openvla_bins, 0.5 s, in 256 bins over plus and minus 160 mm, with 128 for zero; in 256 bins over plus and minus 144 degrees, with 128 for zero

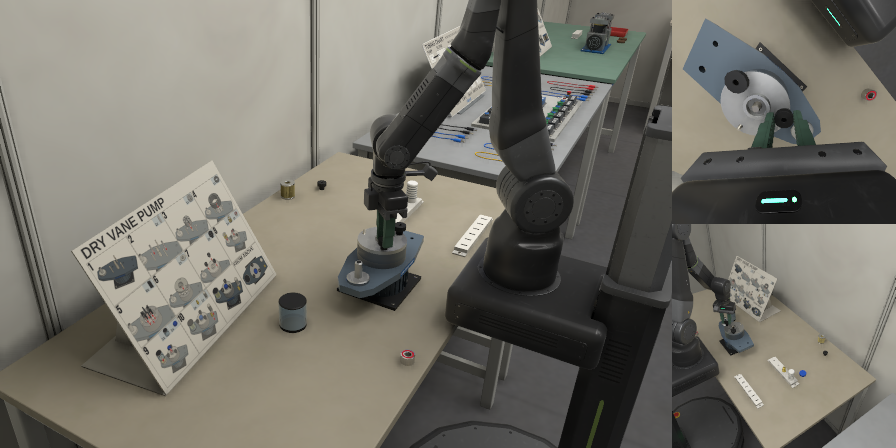R 103 29 1295, -1 87 49, 28 47 -84, 26. Base. Camera 799, 1 -88 -48

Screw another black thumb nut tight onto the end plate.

128 128 128 128 128 128 87 128 128 128
